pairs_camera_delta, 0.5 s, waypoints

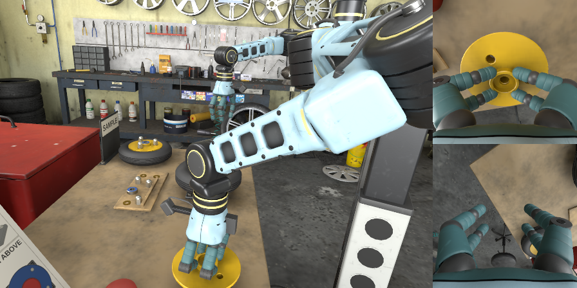R 22 -109 1071, -5 94 33, -49 27 -83, 58, tips 18 -37 131, 19 37 131, -19 37 131, -19 -37 131. L -19 231 522, -6 94 34, 30 -31 90, 19, tips 19 17 108, 19 -18 108, -19 -18 108, -19 17 108. Base. Camera 426, 5 -94 -34

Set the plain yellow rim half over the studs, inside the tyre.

R: position x=+0 y=+0 z=+0 rotation rx=+0.0 ry=+0.0 rz=+0.0 grip=+1 thumb thumb_x=+0 thumb_y=-1 thumb_z=+0 index index_x=+0 index_y=+0 index_z=+0 middle middle_x=+0 middle_y=+0 middle_z=+0 ring ring_x=+0 ring_y=-1 ring_z=+0 | L: position x=-9 y=-53 z=+0 rotation rx=+0.0 ry=-1.8 rz=-0.8 grip=-14 thumb thumb_x=+0 thumb_y=-14 thumb_z=-12 index index_x=+0 index_y=+23 index_z=-22 middle middle_x=+0 middle_y=+22 middle_z=-21 ring ring_x=+0 ring_y=-22 ring_z=-20 | base forward=+0 left=+0 turn_left=+0.0
